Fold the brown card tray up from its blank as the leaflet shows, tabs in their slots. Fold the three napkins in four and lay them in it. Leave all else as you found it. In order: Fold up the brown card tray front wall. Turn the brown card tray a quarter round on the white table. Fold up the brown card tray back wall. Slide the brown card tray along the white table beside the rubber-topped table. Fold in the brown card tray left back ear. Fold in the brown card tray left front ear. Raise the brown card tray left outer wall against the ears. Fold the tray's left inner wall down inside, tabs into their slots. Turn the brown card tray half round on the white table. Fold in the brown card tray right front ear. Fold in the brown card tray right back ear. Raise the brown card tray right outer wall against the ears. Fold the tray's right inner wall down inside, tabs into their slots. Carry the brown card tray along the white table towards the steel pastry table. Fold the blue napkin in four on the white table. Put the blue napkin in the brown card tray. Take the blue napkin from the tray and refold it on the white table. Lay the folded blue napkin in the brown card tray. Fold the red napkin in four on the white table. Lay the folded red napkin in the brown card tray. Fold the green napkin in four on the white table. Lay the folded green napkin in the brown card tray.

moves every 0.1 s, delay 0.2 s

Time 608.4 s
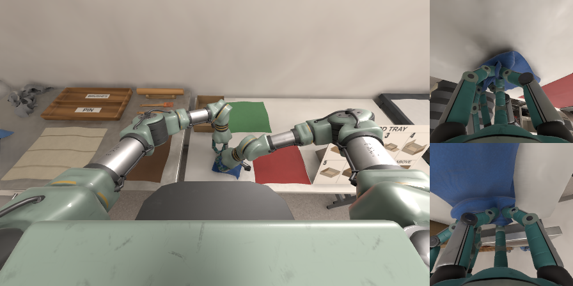C557 R506660323454588515425470441003t500487648i510504647m494501648e594576309 L510660339506596472556520580004t500503646i510490647m490491647e450585317 E500557

hold
L500499498
hold
L500499499
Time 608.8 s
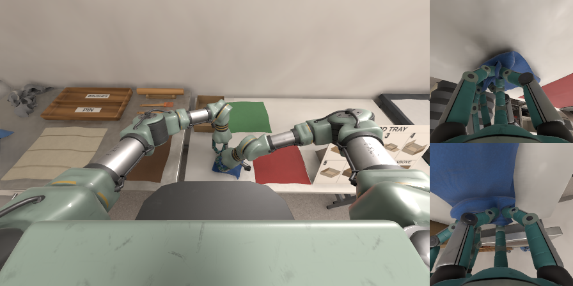C557 R506660323454588515425471441003t500487648i510504647m494501648e595576309 L510660339506596472556520580004t500503646i510490647m490491647e450585317 E500557

hold
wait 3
Lt500495495i489511492m510509493
Lt500508499i500504497m500503498
L499499500499500500500t500517500i508500499m493499500
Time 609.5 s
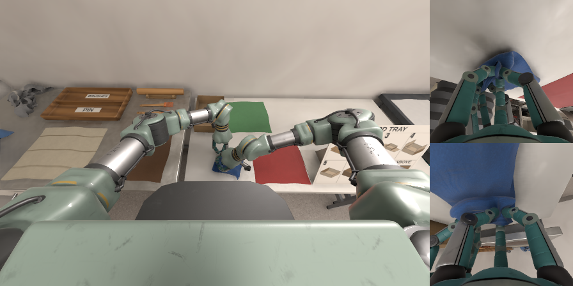C557 R506660323454588515425471441003t500487648i510504647m494501648e595576309 L511660339506596472556520580004t500503646i510490647m490491647e450585317 E500557

Lt500517501i509497500m492497501
L499498500m492496501
R500499499 L498497500t500504500m496498500
L497496500499500499500t500503500i504498500m496498500
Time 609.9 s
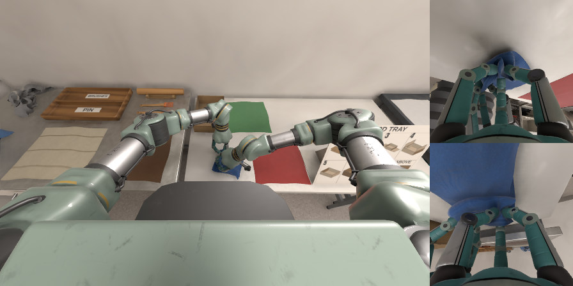C557 R506660323454588515425471441003t500487648i510504647m494501648e595576309 L511660339506596472556520580018t500517646i515492646m485491646e451585317 E500557

L494495501500500496500t500508500i508496500m492496500
L492493502500501493500i507496500
R499498499 L491491503501501490500m495497500
R499497499500500501500 L490490503501502489500
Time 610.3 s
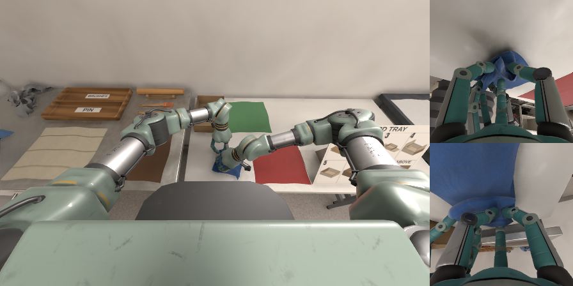C557 R506660323454588515425471441003t500487648i510504647m494501648e595576309 L510659340507595471556521580032t500525647i521488646m479488646e450585317 E500557

R501496498501500504500 L489490503501502489500
R502496498501501507500 L487492502502502489500
R504495497501501509500 L485495501503502488500
R505495497501501510500 L483498500504503487500
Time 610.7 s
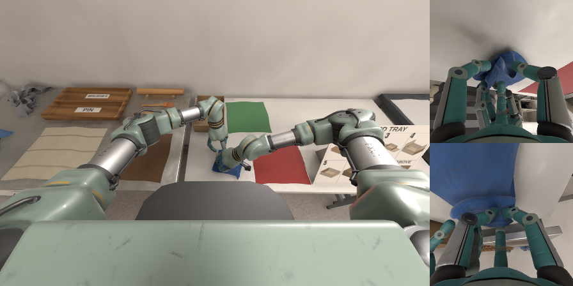C557 R506660323453587515425470441003t500487648i510504647m494501648e596576309 L508657341517594472560513579043t500530647i526485647m474485646e442586317 E500557

R505494497502501511500 L480501499505504487500
R504494497502500511500 L478503499506504487500
R504494496502501511500 L477505498506504486500
R504494497502501510500 L479505498505504487500
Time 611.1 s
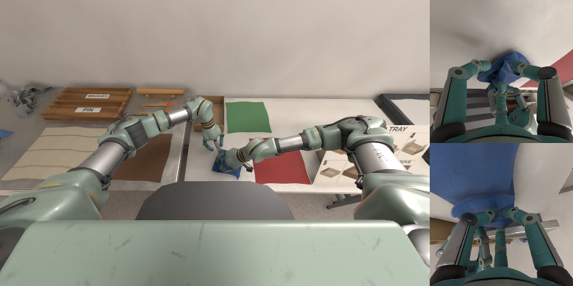C557 R507658322444581516428463441003t500487648i510504647m494501648e602578304 L503656342529592475563501578043t500530647i526485647m474485646e431589314 E500557

R503495497501501508500 L484504498504503490500
L492501498
hold
hold
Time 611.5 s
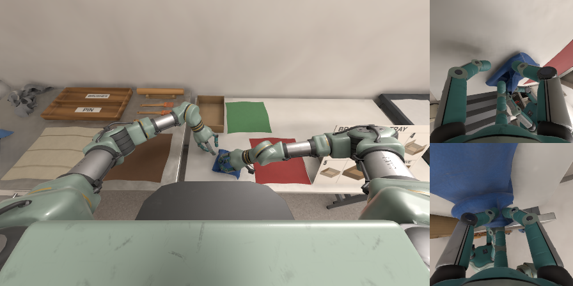C557 R509657322435574519433456441003t500487648i510504647m494501648e608581298 L497658342541588478566488574043t500530647i526485647m474485646e420593309 E500557

hold
L501500497500500499500t500496500i496502500m503502500
L501502495500500498500t500495500m504502500
L502503493500500497500t500495500i496502500m504502500
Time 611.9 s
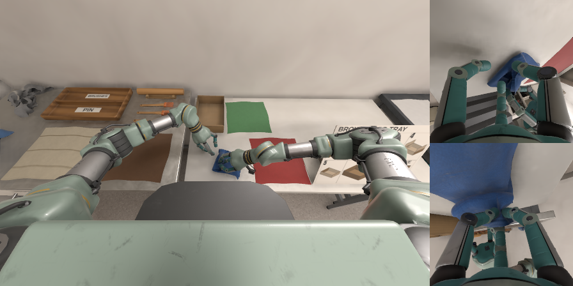C557 R509656322434573519433455441003t500487648i510504647m494501648e608581298 L496658342543588479566486574043t500530647i526485647m474485646e418593308 E500557

L501504493500500496500t500495500i496503500m504502500e501510494
L501503494500500496500t500495500i496503500m504502500e501510493
L501504494499500496500t500495500i496502500m504502500
L501503494499500496500t500495500i495502500m504502500
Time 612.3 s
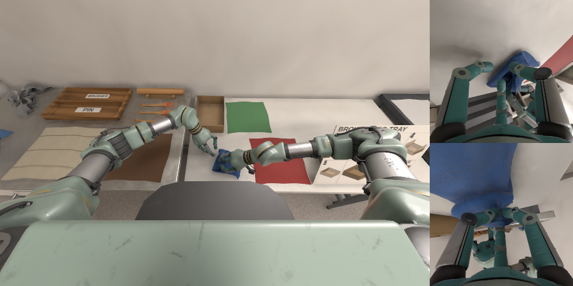C557 R509656322434573519433455441003t500487648i510504647m494501648e609581298 L497659340546586479565483574032t500523647i521488647m479488646e418595307 E500557

L502504493500500496500t500495500i495502500m504502500
R500499499 L502504493500500496500t500495500i495503500m504503500
L502503493500500496500t500495500i495503500m504503500
L502503494500500496500t500495500i495503500m504503500
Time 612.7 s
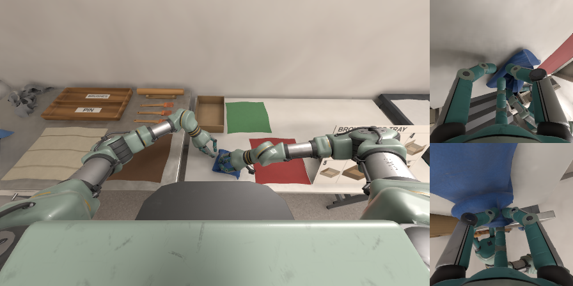C557 R509657322434573519433455441003t500487648i510504647m494501648e608581298 L497661339549584478565482574022t500518647i516490647m483490647e417598304 E500557

L503503493500500496500t500495500i495503500m504502500
L505503493t500497500m505502500
L507502493500500498500t500498499i497502499m503501499
L509501492t500494497i492505496m508504496
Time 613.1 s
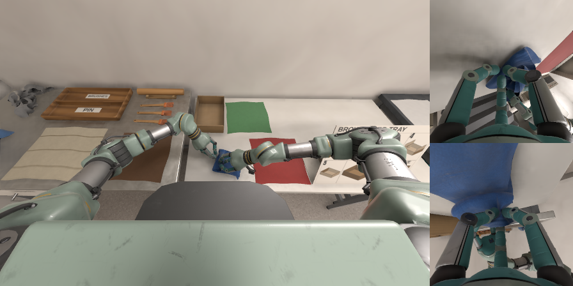C557 R509657322434573519433455441003t500487648i510504647m494501648e608581298 L499663337553582478564478574008t500511647i510494647m488493647e417601302 E500557

L510501492t500500501i500501500m502501500
L510501492t500501501i501499501
L509502493t500502501i502499501
L507502494
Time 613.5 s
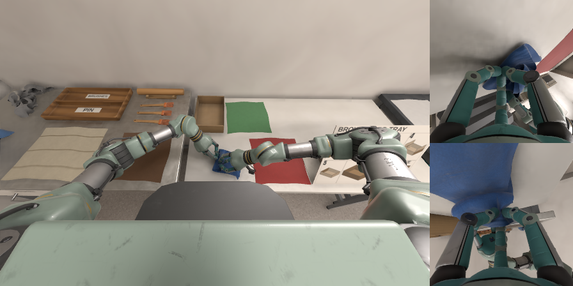C557 R509657322434573519433455441003t500487648i510504647m494501648e608581298 L501663335554581478563478574002t500509646i507496646m492495646e417602301 E500557

L506503496
L504504497
L503505498
hold
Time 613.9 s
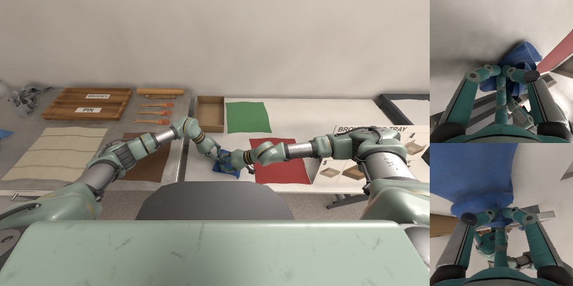C557 R509657322434573519433455441003t500487648i510504647m494501648e608581298 L504665333554581478563478574004t500510647i509495647m492495647e419603301 E500557

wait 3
L499500498
hold
L499502499
L499502499
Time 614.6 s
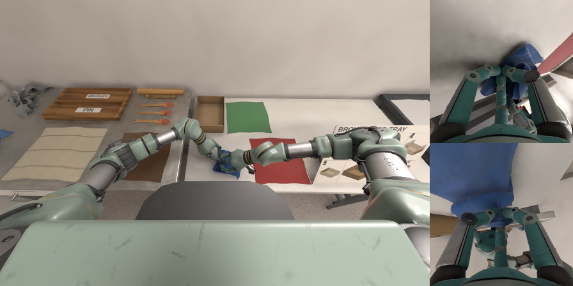C557 R509657322434573519433455441003t500487648i510504647m494501648e608581298 L505666333554581478563478574004t500510647i508495647m492495647e420604301 E500557

L499503499
hold
L500503498i504498502
L500503498501500500500
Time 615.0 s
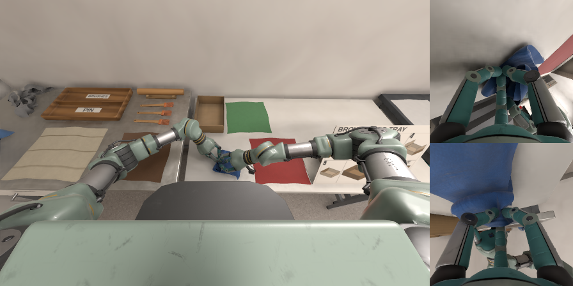C557 R509657322434573519433455441003t500487648i510504647m494501648e608581298 L504667333554581478563478574002t500510647i506496645m491495647e420604301 E500557

L500504498i506497503
L500498499500500500500
Li508496504
hold
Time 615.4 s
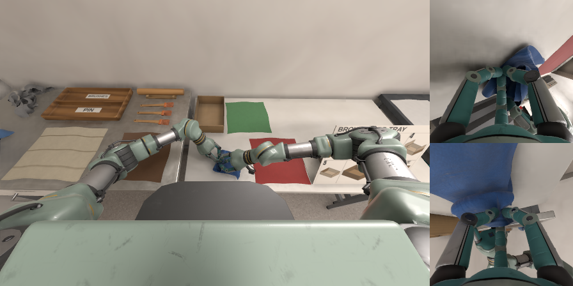C557 R509657322434573519433455441003t500487648i510504647m494501648e609581298 L504667333554581479563477574001t500510647i505497644m491495647e420605301 E500557

Li508496504
Li508496504
hold
R500499498 L500499498501500501500i509496504
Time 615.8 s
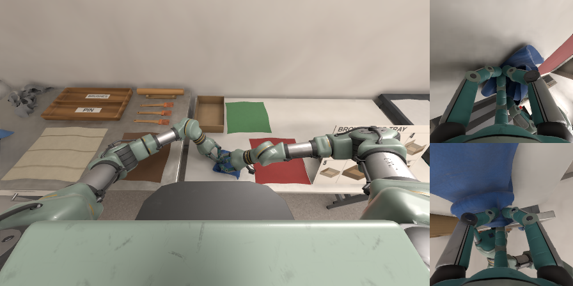C557 R509657322434573519433455441003t500487648i510504647m494501648e608581298 L504667333554581478563478574003t500510647i507496646m491495647e420604301 E500557

R502499498500500501500 L500496498502500505500
R505499497500500502500 L500491498503500508500i509496504
R507498497500500503500 L500488499503499511500
R507498496 L502487499503499511500
R507498496500500503500 L506491497i501500500
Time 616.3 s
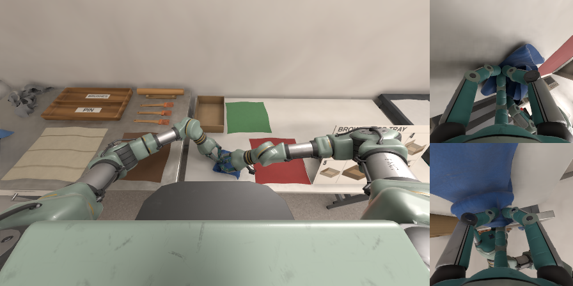C557 R509657322434572519434454441003t500487648i510504647m494501648e609581297 L505666333551583479564479574005t500510647i510495647m491495647e420603302 E500557

R506499496 L509495496i495502498
R504499497 L510499495i494503497
L510501496
L506505498
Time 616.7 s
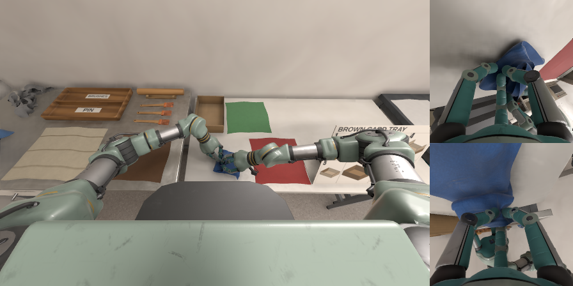C557 R512656321431570519435452441003t500487648i510504647m494501648e612581295 L506663333543588482565483574008t500510647i514493649m491495647e422600305 E500557

L504508498
hold
hold
L499500499
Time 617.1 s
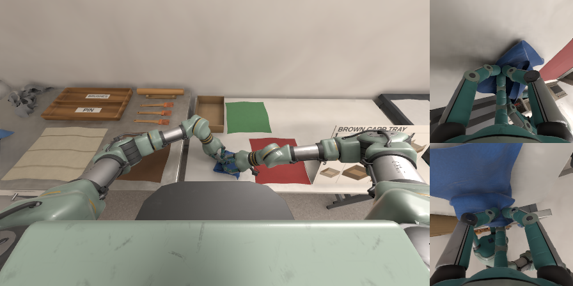C557 R512656320431570519435452441003t500487648i510504647m494501648e612580295 L508665332543589482565483574004t500510647i509495647m491495647e424601305 E500557

L499500499
hold
Li500500501
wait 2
L500500499i501499501
L500501499i502499501
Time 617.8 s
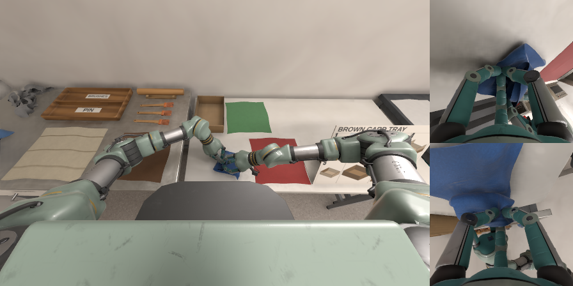C557 R512656321431570519435452441003t500487648i510504647m494501648e612580295 L508666332543588482565483574003t500510647i508496646m492495647e425602305 E500557

L500502499
L499502499500499500500
L499502499
L499502500
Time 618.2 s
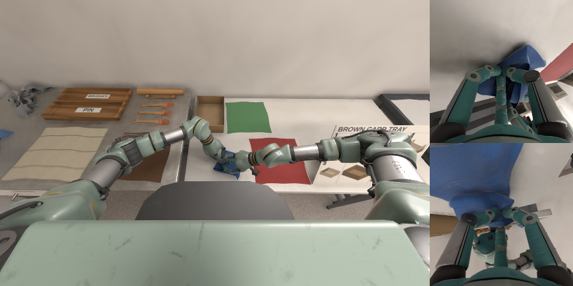C557 R512656321431570519435452441003t500487648i510504647m494501648e612580295 L509666332543588482565483574003t500510647i507495646m492495647e425602305 E500557

L499503500
L500503500i504498502
L500504499i506498502
L500504499
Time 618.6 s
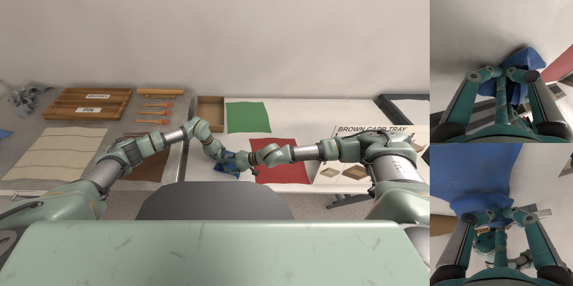C557 R512656321431570519435452441003t500487648i510504647m494501648e612580295 L509667332543588482565483574002t500510647i505496645m491495647e425602305 E500557

L499498499i508497504
Li509497505
L499498499i510496505
hold
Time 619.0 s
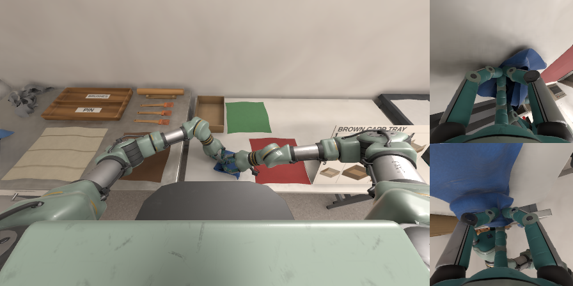C557 R512656321431570519435452441003t500487648i510504647m494501648e612580295 L509667333543588482565483574001t500510647i505497644m491495647e425602305 E500557

Li509496504
Li510496504
hold
L499501498
L499502498i510496505
L499503498i511496505
hold
Li511495505
Li512495506
Li512494506
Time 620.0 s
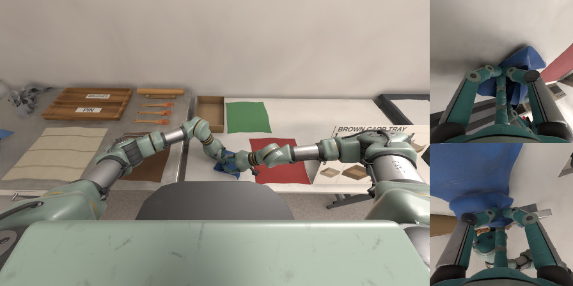C557 R512656321431570519435452441003t500487648i510504647m494501648e612580295 L509667333543588482565483574002t500510647i507496645m491495647e425602305 E500557

Li513494506
hold
R501499499 Li514494506
R504500498500500501500 Li514493506
R506500497 Li515493506
R507500497500500502500
R507500496
R507500497500500502500 Li516493507
R507501497 Li516492507
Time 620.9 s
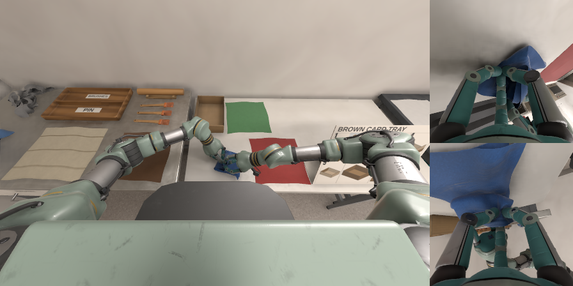C557 R514657320430569519436451441003t500487648i510504647m494501648e614580294 L509667333543588482565483574003t500510647i507496646m491495647e425602305 E500557

R507501497501500502500
R506500497
R506500497500500502500 Li517492507
R506499498
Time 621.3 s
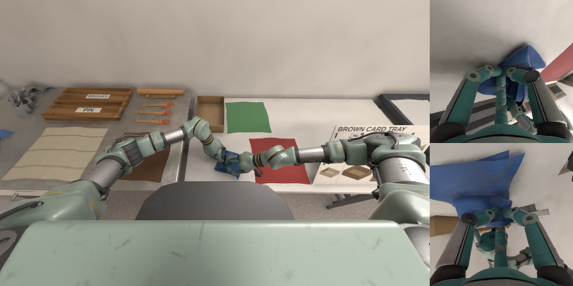C557 R516657320429568519437450441003t500487648i510504647m494501648e615580292 L509666333543588482565483574003t500510647i507496646m491495647e425602305 E500557

R507500498500500502500
R507501497 Li517492507
R506502497 Li518492507
R505503497500500501500
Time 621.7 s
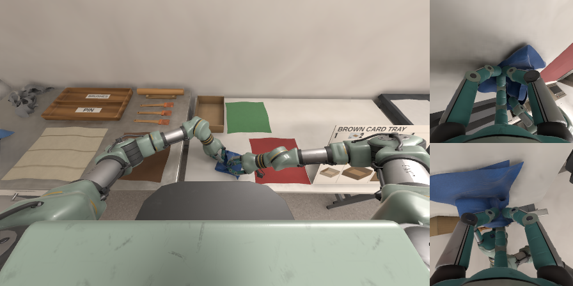C557 R519657319428566519438449441003t500487648i510504647m494501648e617579291 L509666333543588482565483574003t500510647i507496646m491495647e425602305 E500557

R505503498 Li518491507
R506503498500500501500
R506502498
R506502497500500501500 Li519491507
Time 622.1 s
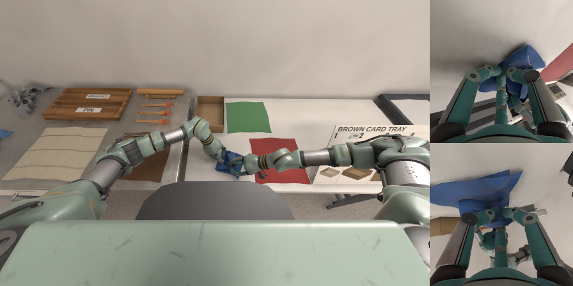C557 R521658318427565519438448441003t500487648i510504647m494501648e618579289 L509666333543588482565483574003t500510647i508496646m491495647e425602305 E500557

R506503497
R506503497500500501500
R506503498500500501500
R506502498 Li520491507
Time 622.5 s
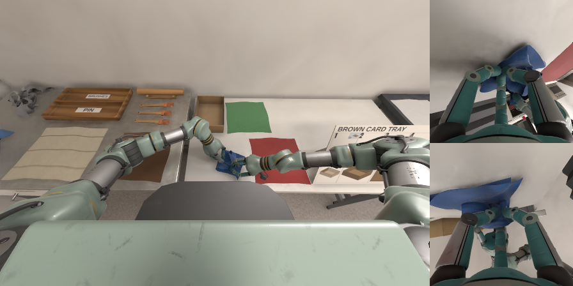C557 R523660318426564519439447441003t500487648i510504647m494501648e619579288 L509666333543588482565483574003t500510647i508495646m491495647e425602305 E500557

R506502498500500501500
R505502497
R505503497
R505503497 L498504499500500501500
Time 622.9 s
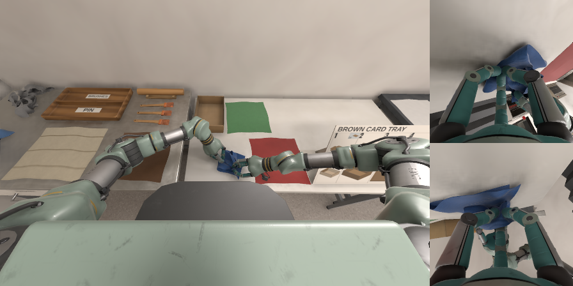C557 R525661317425564519440447441003t500487648i510504647m494501648e620578288 L509666333543588482565483574003t500510647i508495646m491495647e425602305 E500557

R506503498 Li521490507
R506502498
R504501498
hold
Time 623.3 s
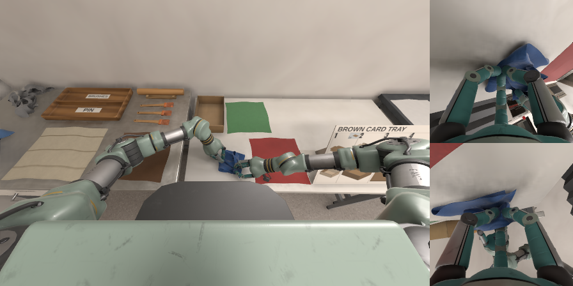C557 R527662317425563519440446441003t500487648i510504647m494501648e621578287 L509666333543588482565483574003t500510647i508495646m491495647e425602305 E500557

Li522491507
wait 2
R499499499500499498500t500514493i484492490m518492489
R499499499500499497500t500505496i493498495m506499494
R498498499499499496500t500496498i504504499m492507498 Li523491507
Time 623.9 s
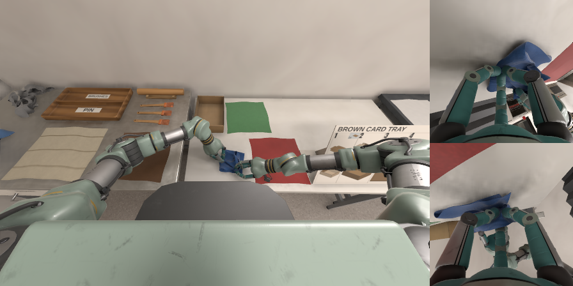C557 R528663317425563519440446441003t500487648i510504647m494501648e621578287 L509666333543588482565483574003t500510647i508495646m491495647e426602305 E500557

R499498499499499496500t500492499i509506500m488510499
R498498499499499496500t500491500i510507500m487510500
R498499500499499496500t500495501i507504501m491506501
R497499500499499496500i502502501m497502501
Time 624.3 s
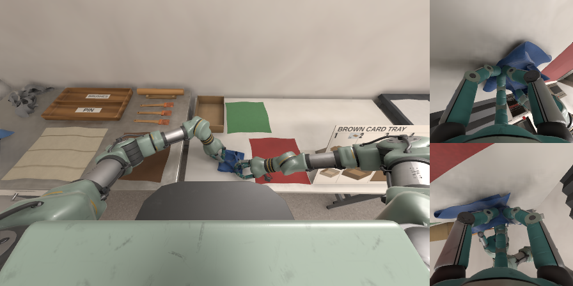C557 R528663316427566518439448441012t500484646i512507646m489505645e620577288 L509666333543588482565483574004t500510647i508495646m491495647e425602305 E500557

R497499500499499497500
R498499500500499497500t500503499i496498499m504498499
R498499500499499496500t500505498i494496497m506496497
R499499501499499491500t500503499i496498498m503498498
